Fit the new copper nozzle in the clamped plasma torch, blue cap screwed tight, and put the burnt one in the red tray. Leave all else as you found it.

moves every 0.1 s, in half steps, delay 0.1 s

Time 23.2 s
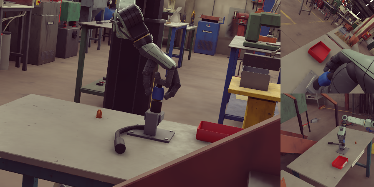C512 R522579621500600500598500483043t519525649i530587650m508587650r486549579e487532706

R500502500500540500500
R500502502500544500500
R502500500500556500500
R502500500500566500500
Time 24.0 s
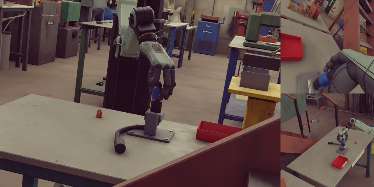C512 R522579621500600500548500412043t519525649i530587650m508587650r486549580e491559721

R502502500500580500500
R502500500500580502500
R502500500500578502500
R502500500500580502500
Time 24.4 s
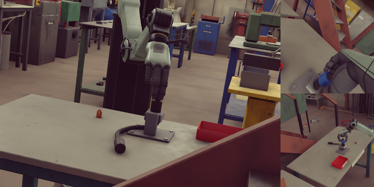C512 R522579621501600500489500401043t519525649i530587650m508587650r486549580e500563726

R502502500502580502500
R502500500502580502500
R500500500502578504500
R500500500502568504500
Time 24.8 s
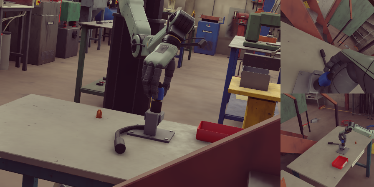C512 R522580621501600499434500425043t519525649i530587650m508587650r486549580e509556723

R502498500502558502500
R500498500500552502500t500502500i500498500m501498500
R500498500500544500500t500506500i500494500m501495500
R500500500500538500500m500495500
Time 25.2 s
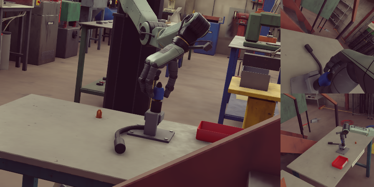C512 R522580621500600500408500460041t520526649i530586650m508586650r486549580e516541716

R500498500500534500500t500505500i500494500m500495500
R500498500502526500500t500500499i500495500m500495500
R500498500502518500500t501511497i500495498m500495498r500500499
R500498502500502500500t503525492i499489496m499489495r500500496
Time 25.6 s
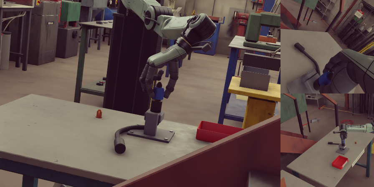C512 R522580621500600500402500482032t519529649i531580650m509581650r486549580e519525711

R500498502500484500500t504537488i498485495m499485493
R500498500500472500500t504537487i498483495m499484493r500500496
R498498500500466500500m499484493r500500497
R498498500500464500500t504534488r500500497
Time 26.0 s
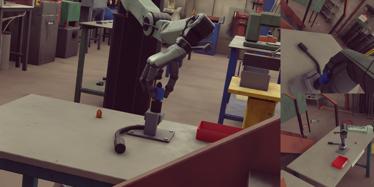C512 R523580621500600500405500469028t520533648i531579650m508580649r486549575e518531713

R498498500500462500500t503530489i497485495m500486494r500501497
R498498500498452500500t502527491i497487496m500488495r500501497
R498498500498444500500t502524492i498488496m500489496r500501497
R498498500500438500500t502522493i498489497m500490496r500501497
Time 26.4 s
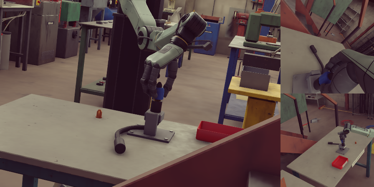C512 R523580621500600500421500439028t520532648i531579650m508580649r486550571e514546719

R498498500500430500500t502522494r500501497
R498498500500424500500t502521494i498490497m500491497r500501498
R498498500500420498500t501523493i499489497m500490496r500501499
R498498500500418498500t501524493
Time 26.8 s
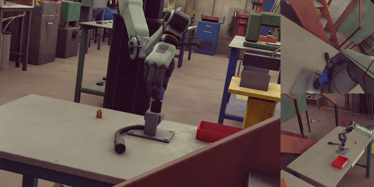C512 R523580621499600501463500407029t520532648i530579650m508580649r486551568e507558724

R498498500500418498500t501526492i499487496m500488495
R498498498500418498500i498487496
R498498498500420498500
R498498498500420498500
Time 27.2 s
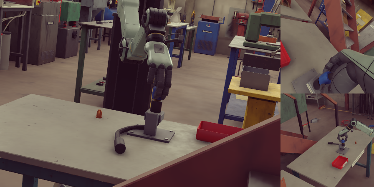C512 R522580621499600500524501403028t520532648i531579649m508580649r486551568e497562725

R500498498500420498500
R500498498500420498500
R500498498502424498500
R500498498502430498500
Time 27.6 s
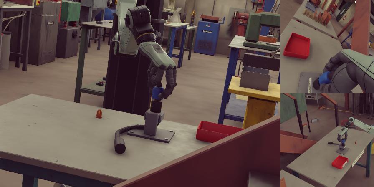C512 R522580621499600499575501434028t520532648i531579649m508580649r486551568e490556718

R500498498502438498500
R500498498502450498500
R500498498500458498500
R500498498500460498500t501521494i498490497m500491497
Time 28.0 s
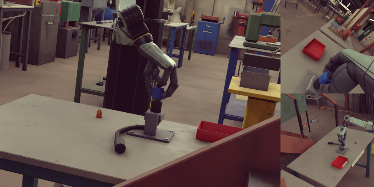C512 R522580621499600500596501472028t520532648i531579649m508580649r486551568e487541710

R500498498502466500500t500507498i499497499m500497499
R502498498502474500500t500499500i500501500m500501500
R502498500500480500500
Rt499500500m500501500
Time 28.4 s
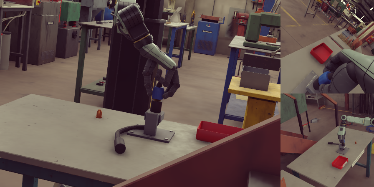C512 R522579621500600500600500495032t521530648i531581650m508581649r486551568e487525704

Rt499500500i500501500m500501500
Rt499498500i500503500m500503500
Rt498495500i500506500m500505500r500499503
Rt498495500r500498507
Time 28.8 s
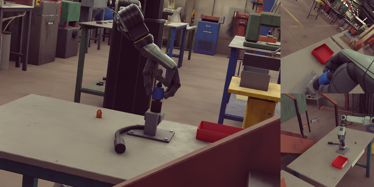C512 R522579621500600500600500498036t520528648i531583650m508584649r486551568e487521703

Rt499497500r501497508
R500500500500506500500r500498507
R498500500500516500500r500499505
R498502502502524500500
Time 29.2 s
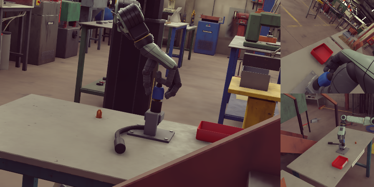C512 R522579621500600500600500494043t519525648i531587650m508587649r487548577e487523703

R500500502500530498500r500500502
R500500500500536498500t500501500
R500500502500540500500
R500500500500544500500
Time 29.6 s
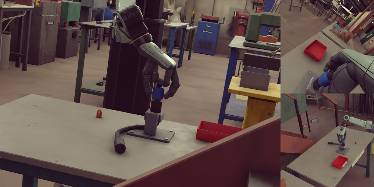C512 R522579621500600500595500470043t519525648i531587650m508587649r486548579e486538708

R500502500500554500500
R500500500500564500500
R502500502500570500500
R502500502500574500500
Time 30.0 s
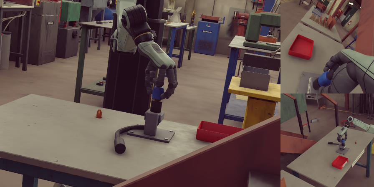C512 R522579621500600500573500432042t519525648i531587650m508587649r486548580e488553716

R502502500500578502500
R502502500500578502500
R502500500500578502500
R500500500500580502500
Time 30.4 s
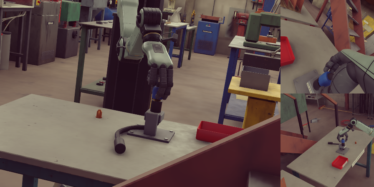C512 R522579621501600500523500403042t519525648i531587650m508587649r486548580e495562724

R500500500500580502500
R502502500500580502500
R502500500502580502500
R502500500502580502500
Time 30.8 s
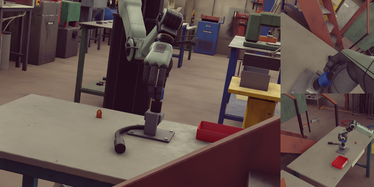C512 R522579621501600500463500407042t519525648i531587650m508587649r486548580e504561725

R500500500500580502500
R500500500500570502500
R502498500502560502500
R500498500502554502500
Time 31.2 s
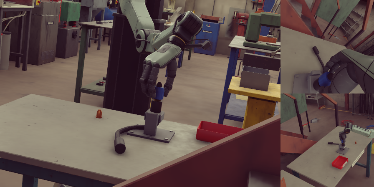C512 R522579621501600499419500441042t519525648i531587650m508587649r486548580e513550720

R500498500502546502500t500504500i500496500m500496500
R500500500502538500500i500493500m500493500
R500500500500534500500t500504500i500496500m500496500
R500500500500528500500t500504500i500496500m500496500
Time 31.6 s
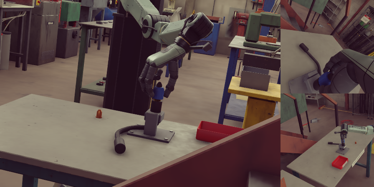C512 R522579621500600500404500472034t519528648i531582650m508582649r486548580e517534714

R500498502500520500500t501501500i499500500m500500501
R500498500500504500500t502513497i499494499m500494498r500501498
R500498500500488500500t503528491i498487496m499487495r500500496
R500500500500474500500t504538486i498481494m499482492
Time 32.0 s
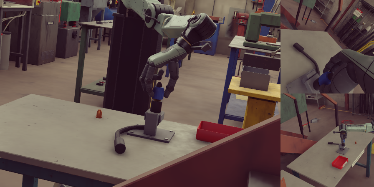C512 R522579621500600500402500481030t519531648i530581650m508580649r486549578e519523710

R500498500500468500500t504536487r500500497
R498498500500464500500t504536486i498480494m500482493r500500497
R498498500500462500500t503535487i498481494m500483493r500500497
R498498500500454500500t503533488i498483495m500484494r500501497
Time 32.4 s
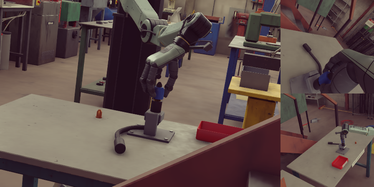C512 R522579621500600500410500457027t520532648i531579649m508579649r486548574e517538715

R498498498500446500500t502530490i497485496m499486495r500501497
R500498500498438500500t502525493i497487497m499488496r500501497
R500498500498430500500t501522493i498489497m500490496r500501497
R498500500500426498500t501520495i499489497m500491497r500501497
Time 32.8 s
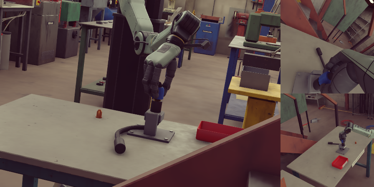C512 R522579621500600500436500423028t520532648i531580650m507579650r486550570e512552721

R498500498500422498500t500518495i499490497m500492497r500501498
R500500498500418500500r500502499
R500500500500418500500
R500500500500420498500t501522494i498489497m500490497
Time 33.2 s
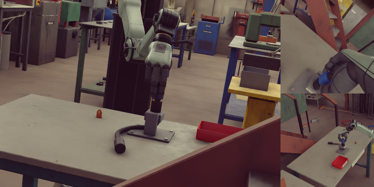C512 R522579621499600500491500400029t519531648i531579650m508579649r486552568e503561725

R500500500502420498500t501523493m500490496
R500500500502418498500t501524493i498488497
R500500500502420498500
R500498500502420498500
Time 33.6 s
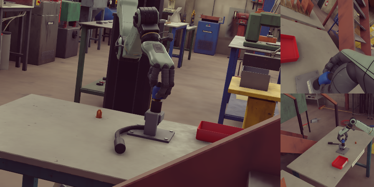C512 R522579621499600500550500413028t519532648i531579650m508579649r486552568e493560722

R500498500502424498500
R500500500502430498500
R500498500502436498500
R500498500502448498500t500523494
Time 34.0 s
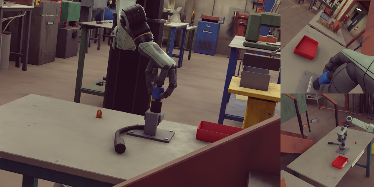C512 R522579621499600500588500453028t519532648i531579650m508579649r486552568e488549714

R500500500500456500500
R500498500500458500500t500519495i499490497m500492497
R500498500500466500500t500508498i499496499m500497499
R500500498500472500500t501500500i500501500m499500500
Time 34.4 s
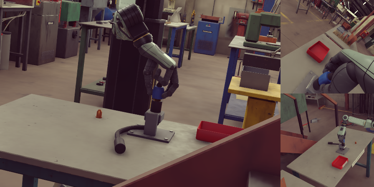C512 R522579621500600500599500485029t519531648i531579650m508579649r486552568e486534707

R500500500500478500500t500499500m500501500
R500500502500488500500i500501500
Rt499500500m501501500
Rt499498500i500502500m500502500
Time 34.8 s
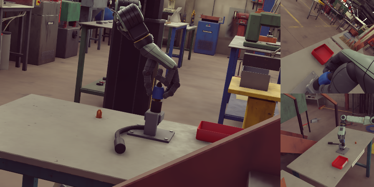C512 R522579621500600500600500498032t520529649i531581650m508580650r486552568e487521703

Rt499495500i500506500m500507500r500499502
Rt499494500m500507500r500497507
Rt500497500m500504500r500497508
Rr500498508
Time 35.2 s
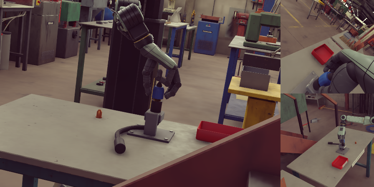C512 R522579621500600500600500498043t519524649i531587650m508587650r486550572e487521703

R500498498500508500500t500501500r500499505
R500498500500518500500t500501500r500500503
R498502502500524500500r500500502
R500502502500532500500
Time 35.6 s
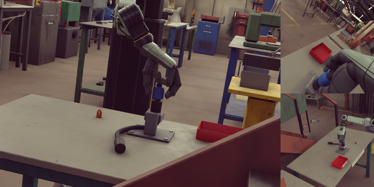C512 R522579621500600500599500489043t519525649i531587650m508587650r486549579e487527704

R500500500500538500500
R500500500500540500500
R500500500500544500500
R500502502500554500500
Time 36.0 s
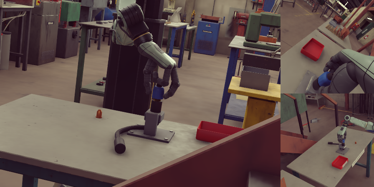C512 R522579621500600500592500461043t519525649i531587650m508587650r486548580e487542710

R500500502500564500500
R502500502500570500500
R502500500500576500500
R502502500500578500500
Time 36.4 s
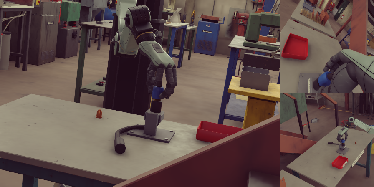C512 R522579621500600500562500421043t519525649i531587650m508587650r486548580e490556719

R500500500500578500500
R500500500500580502500
R502500500500580502500
R502502500500580502500
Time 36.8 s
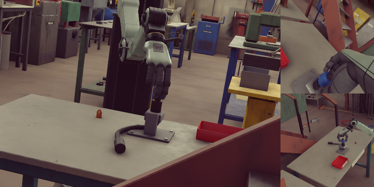C512 R522579621501600500506500400043t519525649i531587650m508587650r486548580e497562725

R502502500502580502500
R502500500502580502500
R500498500500580502500
R500500500500578504500
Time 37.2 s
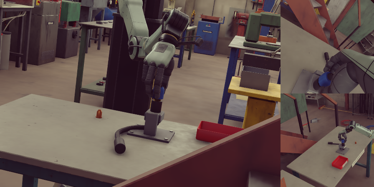C512 R522579621501600500448500415043t519525649i531587650m508587650r486548580e507558724

R500500500502570504500
R502500500502560502500
R500498500502554500500t500501500i500498500m500499500
R500498500502546500500t500505500i500495500m500496500
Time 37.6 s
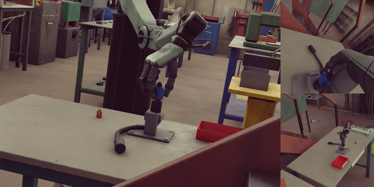C512 R522579621500600500413500451043t519525649i531587650m508587650r486548580e515545718

R500498500500538500500i500495500m500495500
R500500500500532502500t500505500i500495500m500495500
R500500500500526500500t500499500i500495500m500495500
R500498500500518500500i500496500m501495500
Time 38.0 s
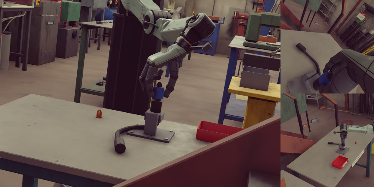C512 R522579621500600500402500478033t519529649i531581650m508582650r486548580e518529712

R500498500500502500500t502514497i499494498m500494498r500500499
R502498500500484500500t503530492i498488496m500489495r500500496
R502500502500472500500t504538486i497483494m499484492
R500500502500468500500t503535488m499484493r500500496
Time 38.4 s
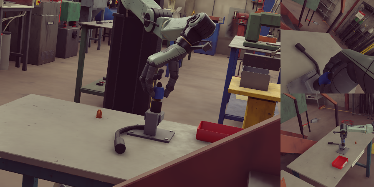C512 R522579621500600500403500475029t520532648i531579650m508580650r486549577e519527712

R498500500500466500500i498482494m499483493r500500497
R498500500500460500500t502531490i498482495r500500497
R498500502500452500500t502529490i498484495m500485494r500501497
R498500502500444500500t502526492i498486496m500487495r500501497
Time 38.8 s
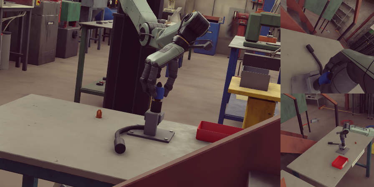C512 R523579621500600500414500448028t520532648i531579650m507580649r486549573e516542717

R498500500500436500500t501523493i498489497m500488496r500501497
R498500500500430500500t501521494m500489496r500501497
R498500500500424500500t501519495i498490497m500490497r500501497
R498500500500420500500t500518495r500501498
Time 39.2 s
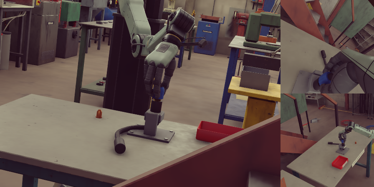C512 R523579621500600500450500413029t520532648i531579650m508580650r486550569e509556723

R498500500500420498500t500519495r500501499
R498500500500418498500t500520495i499489497
R498500500500418498500t500521494m500489496
R498500500500420498500
